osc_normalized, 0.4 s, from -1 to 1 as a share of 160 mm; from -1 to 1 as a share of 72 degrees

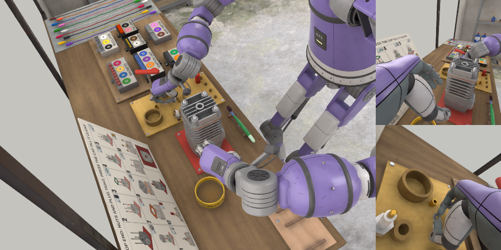R 510 -234 10, -4 -12 -99, 87 -48 3, 5, tips 18 32 106, 19 60 108, 6 44 65, -10 42 58. L 488 178 215, -40 -48 -78, -64 76 -13, 49, tips 15 -15 124, 24 -78 126, 6 -79 125, -10 -41 66. Base. Camera 678 537 891, -18 -57 -80, -89 43 -11

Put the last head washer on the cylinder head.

[0.232, 0.223, 0.408, -0.001, 0.000, 0.150, 1.00, 0.000, 0.000, 0.000, 0.000, 0.000, 0.000, 0.000, 0.000, 0.000, 0.000, 0.000, 0.000, 0.000, 0.000, 0.000, 0.000, 0.000, 0.000, -0.02, 0.000, 0.000, 0.000, 0.000, 0.000, 0.000, 0.000, 0.000, 0.000, 0.000, 0.000, 0.000, 0.000, 0.000, 0.000]
